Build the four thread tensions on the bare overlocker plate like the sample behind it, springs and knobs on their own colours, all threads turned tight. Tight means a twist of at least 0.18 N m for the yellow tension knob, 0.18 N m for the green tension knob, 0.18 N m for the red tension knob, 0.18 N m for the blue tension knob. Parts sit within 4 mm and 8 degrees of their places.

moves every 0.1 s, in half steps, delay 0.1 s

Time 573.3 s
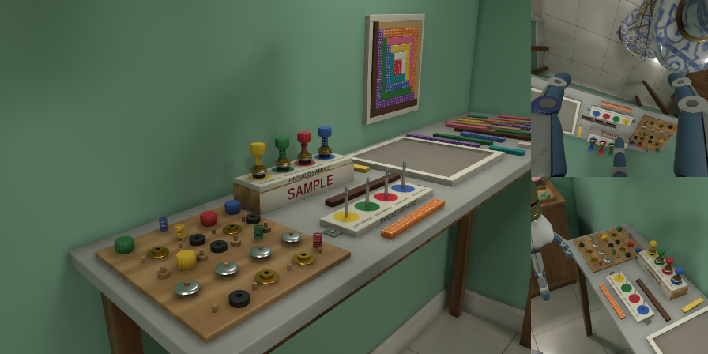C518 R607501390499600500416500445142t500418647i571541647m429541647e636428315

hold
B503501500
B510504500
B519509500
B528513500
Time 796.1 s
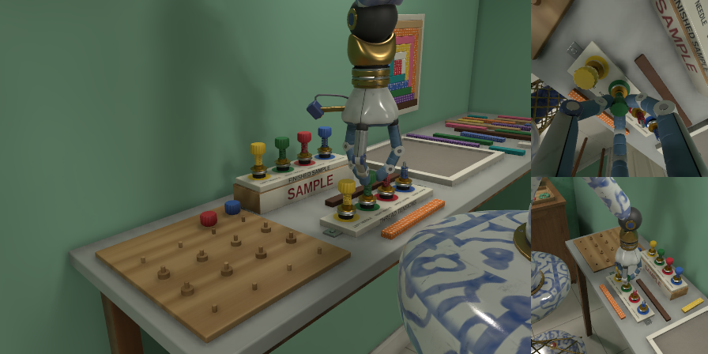C518 R542561429500600500558500581020t500482646i515508645m485509645e558437377

R501494498500612500500m520484486
R499494497503612499500
R499494497503612499500
R498494499502612501500
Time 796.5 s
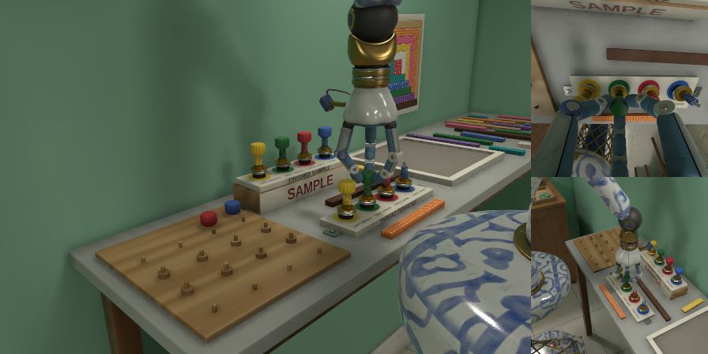C518 R542561429500600500599500515020t500482646i515508645m485509645e553438375

R498494499500614500500
R498494499500614500500
R498494499500612500500
R498494499502608501500t500514493i483491490m514488491
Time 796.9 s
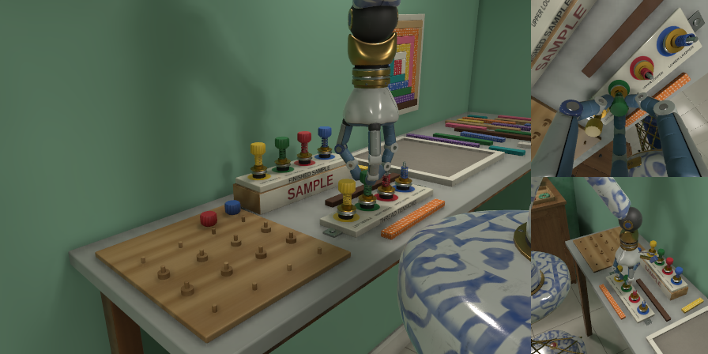C518 R542561429500600499579499438020t500482646i515508645m485509645e547440373

R498494499503598499500t500504498i495497498m504496498
R498494499501580498500t500499500i501500500m499500500
R498496499500546500500t500499500i501501500m499501500
R500498500t500499499i500501499m498500499
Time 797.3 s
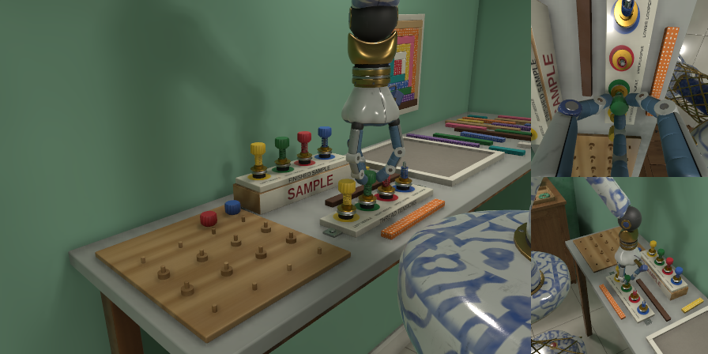C518 R542560429500600500526500404024t500480646i518509646m483510646e542441370

Rt500498500i500501499m498501500
Rt500495500i504503499m495502500
Ri505504500
R500498500500490500500t500496501m496502501
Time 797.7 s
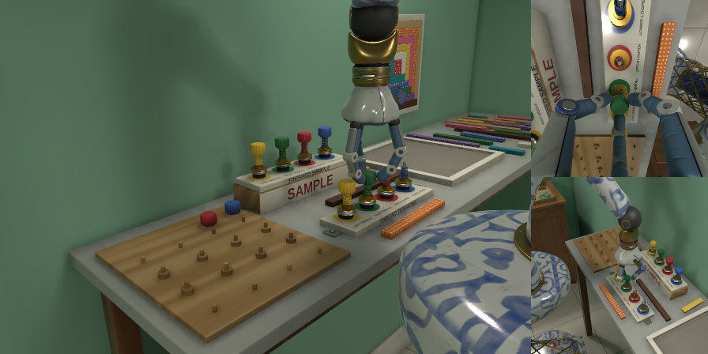C518 R542560429500600500524500403030t500476646i520511645m480511646e541441370

R500498500500464500500t500498500i502502501
R500496500500436500500t500499500
R502496501500412500500
R502496501500398500500
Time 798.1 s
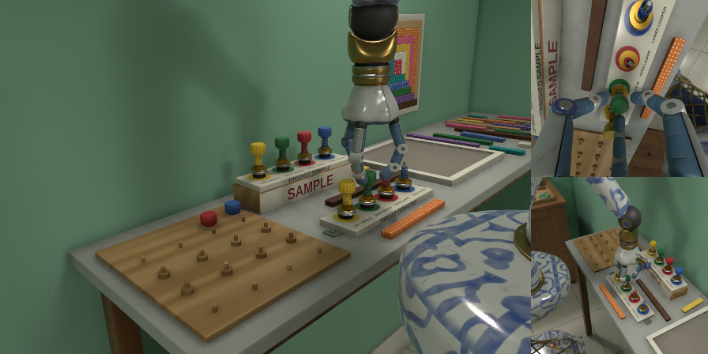C518 R542560429500600500553500415037t500473646i523514646m477513646e543441371

R502498501500394500500
R500498500500392500500
R500498500498392499500
R500498500498392499500
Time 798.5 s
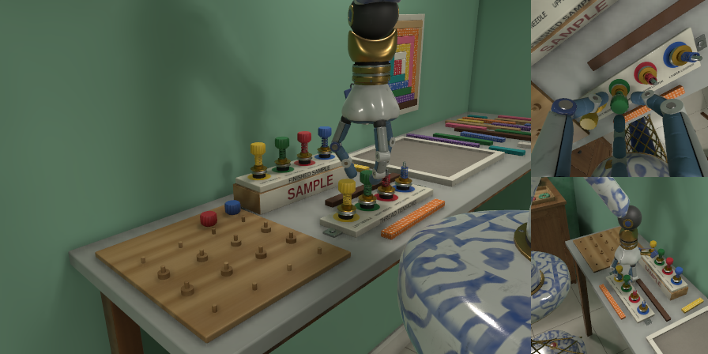C518 R542560429500600500597500476037t500473646i523514646m477513646e549439372

R500500500499394502500
R500500500499394502500
R500500500500392500500
R500500500500392500500
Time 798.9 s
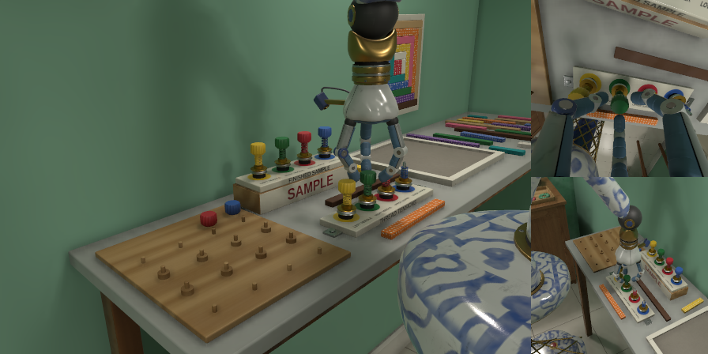C518 R542560429500600500587500550037t500473646i523514646m477513646e554438375

R500500500499394502500
R502500501497394501500
R502500501498392499500
R500500500500392500500
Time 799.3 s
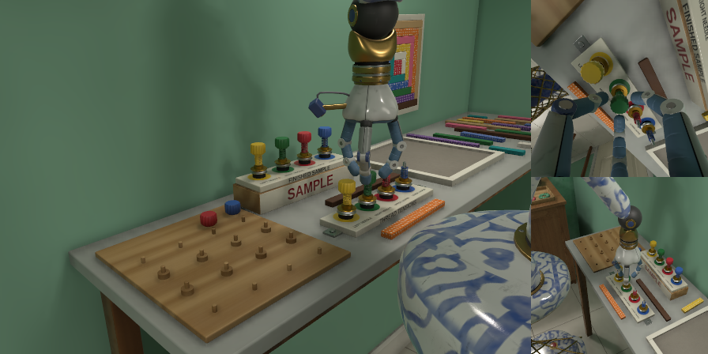C518 R542560429500600500527500596037t500473646i523514646m477513646e559437377

R500500500500392500500
R500500500500394500500
R500500500498394499500
R501502498497396501500t500503500i497498500m503498500
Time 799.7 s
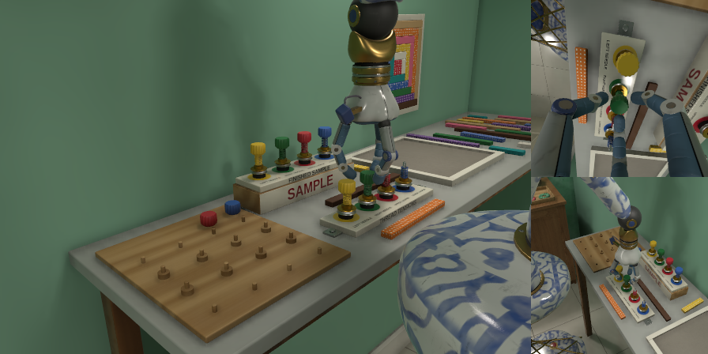C518 R542560429500600501452499588037t500473646i523514646m477513646e563437378

R500504500497408501500t500509500i492495500m508496500
R500504500500428500500t500511500i490494500m510494500
R500502500500460500500t500503499i496498498m504498498
Rt500509495i488493493m512493493
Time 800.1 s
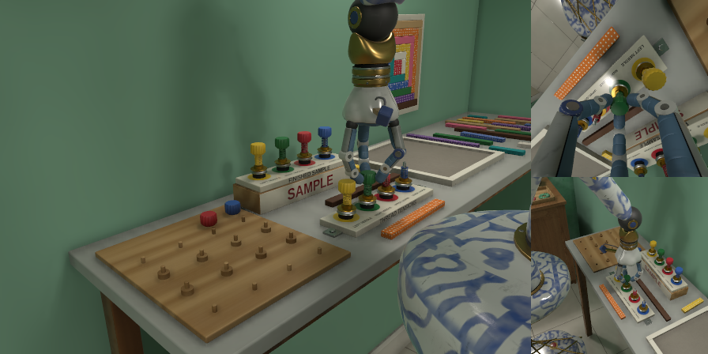C518 R542560429500600500411500546023t500481647i517510647m483509647e566437380

Rt500516491i479487486m522488486
R500500500500500500500t500520490i476484484m526486484
hold
R500498500500508500500
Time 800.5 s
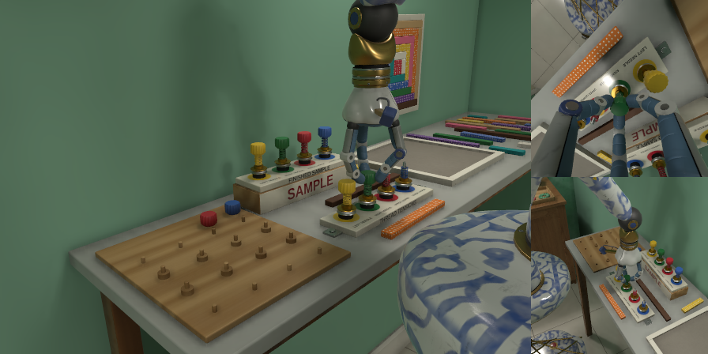C518 R542561429500600500410500544020t500482645i516509645m484509645e567437381

R501498498500530500500i477486485
R501498498500554500500i476486485m523486485
R501498498500574500500
R498498499502586501500
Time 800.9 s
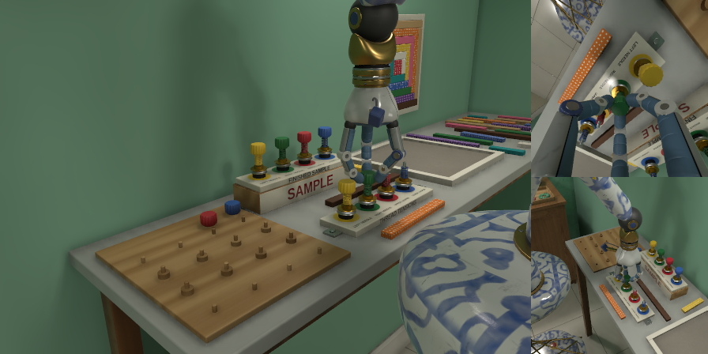C518 R542561429500600500425500566020t500482645i517509646m485510645e566437380

R498498499502590501500
R498498499500586500500
R500498500500576500500
R500498500501564498500
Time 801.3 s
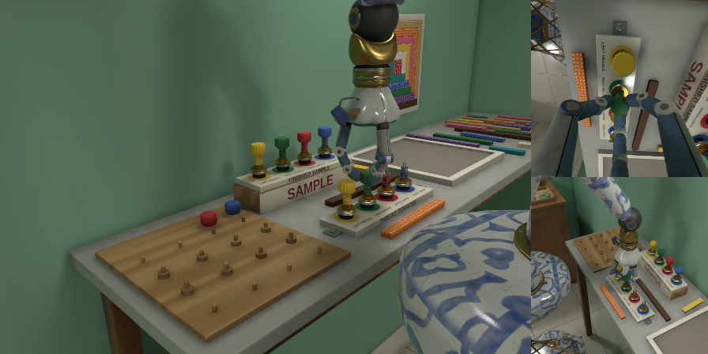C518 R542561429500600500483500599020t500482645i517509646m485509645e562437378

R500498500501558498500i475487484
R498498499500558500500
R498498499502558501500
R500498500502558501500
